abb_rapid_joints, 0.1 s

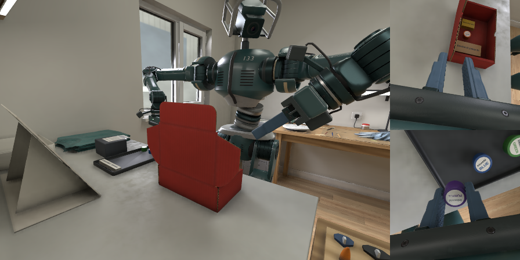R joints 93 69 -119 127 -106 68 -107, 330 -281 882, 0 0 -100, -22 -98 0, 30. L joints 93 60 -101 76 144 -73 -84, 514 266 1045, 0 -77 -64, -100 -2 2, 24. Torso joints 437. Base. Camera 894 382 1127, -77 -60 -22, -62 79 2
T_ROB_R: MoveAbsJ [92.5,69.2,-119.4,126.7,-106.2,67.8,-106.9], vmax, fine, tool0;
T_ROB_R: g_MoveTo 29.7;
T_ROB_L: MoveAbsJ [93.2,60.1,-101.1,76.5,144.0,-72.7,-84.2], vmax, fine, tool0;
T_ROB_L: g_MoveTo 23.8;
Set_torso [437.0];
Set_base [0.0,0.0,0.0];

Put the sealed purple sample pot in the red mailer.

T_ROB_R: MoveAbsJ [95.4,63.7,-115.5,128.5,-101.3,72.2,-103.8], vmax, fine, tool0;
T_ROB_R: g_MoveTo 25.7;
T_ROB_L: MoveAbsJ [93.1,60.0,-101.1,76.3,144.1,-72.8,-84.3], vmax, fine, tool0;
Set_base [-0.1,0.1,0.0];
